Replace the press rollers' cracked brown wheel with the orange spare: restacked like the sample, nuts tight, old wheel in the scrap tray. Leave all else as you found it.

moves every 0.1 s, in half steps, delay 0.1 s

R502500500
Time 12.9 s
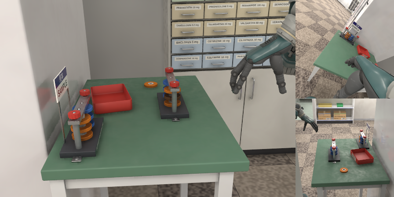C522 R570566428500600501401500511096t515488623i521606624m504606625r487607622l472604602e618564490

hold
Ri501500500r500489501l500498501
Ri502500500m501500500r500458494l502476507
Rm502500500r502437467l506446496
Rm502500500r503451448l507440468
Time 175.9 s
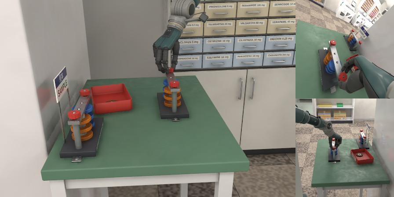C522 R516570503500600499433500426028t515525625i524567625m507568625r490540566l479539560e580485577

R502500496i500495500m500495500
Ri500495500m500495500
Ri500495500m500499500
R504500498502490500500t500504499i500499499m500499499
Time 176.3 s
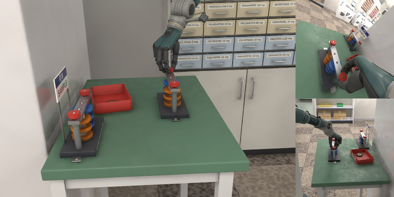C522 R516570503500600499433500426024t515524625i524562626m507563626r490540566l479539560e580485576

R504500498500482500500t501514497i499496498m499495498r500501499l500500499
Rt502522494i498491497m499490496r500500497l501500497e496496496
R502498498500496502500t502524492i498489496m499488495
Rt501523493r500500497l501500497
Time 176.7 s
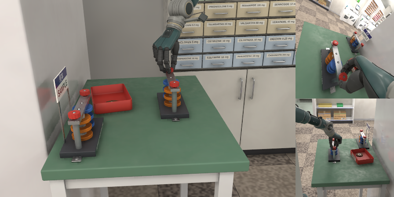C522 R516570503500600500439500421020t516527624i523561625m506563625r491540564l479539557e579483576

Ri498489496r500500497
Rt500520494i499490497m500490496l500500498
Rt500519494i499491497r499500497l500500498
Rt500510498i499496499m500495499r500500499l500500499
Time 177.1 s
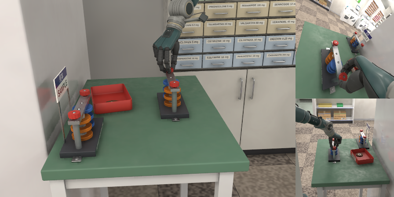C522 R516570503500600500439500421020t516527625i524561625m506563625r490540560l479539555e579484576

Rt500501500i499500500m499500500r500500501l500500501
Rt500499500i499501500m500501500
R502498498t500499500i500501500m500502500
Rt500499500i500502500
Rt500498500i500503500m500503500
R504498496500504500500t499493499i500510499m500509499r500500502l500500502
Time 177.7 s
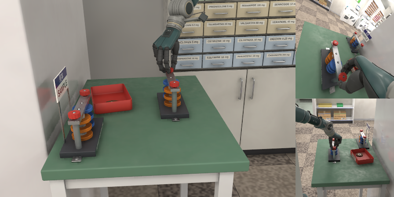C522 R516570503499600500439500421027t516523625i523564625m506566626r491540561l479539555e579483576

R504498496500514500500i500510500
R504500498500516500500t499497500m500506500r500500502
R502500498r500500502l500500502
Rt500501500
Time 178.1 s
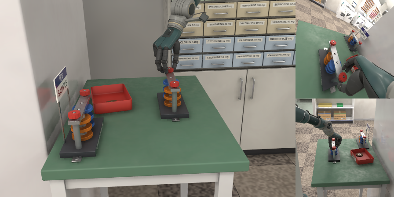C522 R516570503500600500433499426041t515518625i523574625m506574625r491540564l478539558e579484576

Rt500501500r500500502l500500502
hold
Rt500505500i500495500m500495500r499501501
R504500498
R504502498t500505500i500495500m500495500
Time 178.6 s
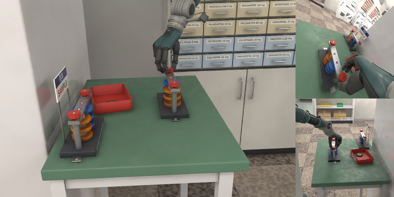C522 R516570503500600500433499426032t515523624i523570625m506570625r490540566l478539560e579484576

Rt500504500i500495500m500495500
Rt500504500i500495500m500495500
Rt500505500i500495500m500495500
Rt500499500i500495500m500495500
